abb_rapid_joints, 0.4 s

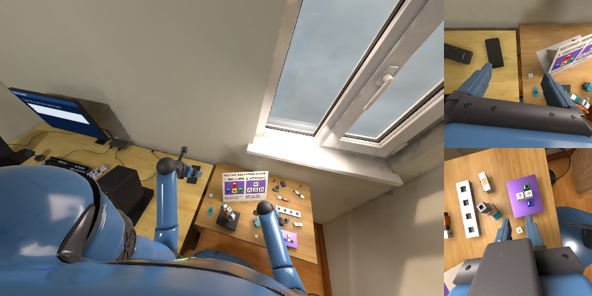R joints -20 -4 87 -29 -95 112, 377 -222 821, -2 -52 -85, -100 3 0, 30. L joints 20 -5 128 16 -95 153, 467 291 1039, 51 -11 -85, -21 -98 -1, 94. Torso joints 788. Base. Camera 105 22 1711, 63 18 -76, 28 -96 0
T_ROB_R: MoveAbsJ [-20.1,-4.3,87.2,-29.2,-95.2,112.1], vmax, fine, tool0;
T_ROB_R: g_MoveTo 29.7;
T_ROB_L: MoveAbsJ [20.1,-5.4,128.3,16.2,-95.1,152.9], vmax, fine, tool0;
T_ROB_L: g_MoveTo 94.0;
Set_torso [788.1];
Set_base [0.0,0.0,0.0];

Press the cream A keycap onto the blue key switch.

T_ROB_R: MoveAbsJ [-23.0,-6.0,85.0,-31.2,-87.1,106.3], vmax, fine, tool0;
